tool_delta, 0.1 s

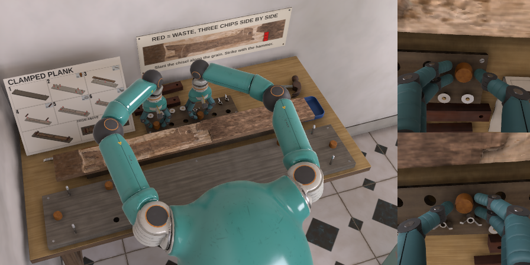R 11 1362 1238, 1 100 1, -96 1 -30, 31, tips 0 -25 145, 12 24 146, -12 24 146. L -160 1362 1182, -1 100 -1, -96 -1 -29, 32, tips 0 25 145, 12 -25 146, -12 -24 146. Base. Camera 1376, 0 77 64, 100 0 0

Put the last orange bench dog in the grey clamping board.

R500500500500500500491t500505500i500495500m500496500 L500500500500500500492t500495500i500504500m500505500
